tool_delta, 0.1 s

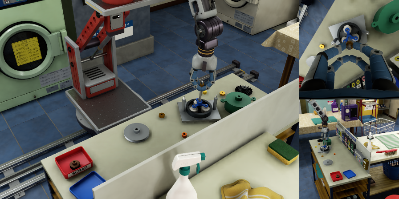R 210 757 1068, 0 100 2, 99 0 -17, 14, tips 18 -13 147, 18 16 146, -18 6 143, -18 -5 143. Base. Camera 911, 0 61 79, 100 0 0

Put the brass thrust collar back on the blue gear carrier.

R498500538500513500486t500518492i500474488m500485492r500515492
